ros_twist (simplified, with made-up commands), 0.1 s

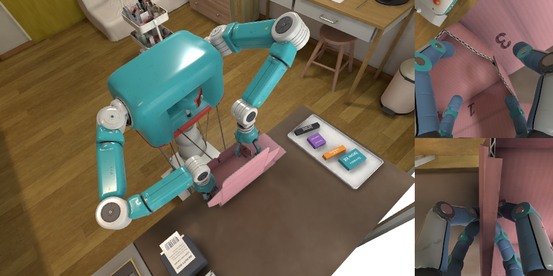R 368 -150 790, 0 7 -100, 76 65 4, 9, tips 0 -11 119, 12 0 119, 0 12 120, -14 0 120. L 373 76 861, 7 0 -100, 0 100 0, 86, tips 0 50 123, 50 0 123, 0 -49 123, -49 0 123. Base. Camera 741 -309 1739, -49 28 -82, 66 74 -14

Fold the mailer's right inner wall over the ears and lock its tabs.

right_twist: {linear: {x: 0.034, y: -0.003, z: -0.004}, angular: {x: 0.04, y: -0.01, z: 0.07}}
right_gripper: {position: 0.000}
right_thumb: {thumb_x: 0.000, thumb_y: 0.000, thumb_z: 0.000}
right_index: {index_x: 0.000, index_y: 0.000, index_z: 0.000}
right_middle: {middle_x: 0.000, middle_y: 0.000, middle_z: 0.000}
right_ring: {ring_x: 0.000, ring_y: 0.000, ring_z: 0.000}
left_twist: {linear: {x: 0.045, y: 0.003, z: 0.000}, angular: {x: 0.00, y: 0.12, z: -0.12}}
left_gripper: {position: 0.087}
left_thumb: {thumb_x: 0.000, thumb_y: 0.000, thumb_z: 0.000}
left_index: {index_x: 0.000, index_y: 0.000, index_z: 0.000}
left_middle: {middle_x: 0.000, middle_y: 0.000, middle_z: 0.000}
left_ring: {ring_x: 0.000, ring_y: 0.000, ring_z: 0.000}
cmd_vel: {linear: {x: 0.000, y: 0.000}, angular: {z: 0.00}}
